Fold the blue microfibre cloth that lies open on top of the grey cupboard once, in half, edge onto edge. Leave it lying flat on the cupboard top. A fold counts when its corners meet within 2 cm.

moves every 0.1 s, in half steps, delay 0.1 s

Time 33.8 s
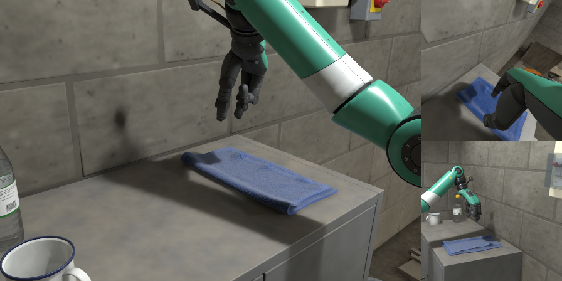C520 R509562453473596495554519582031t521522653i522593655m509554593

done
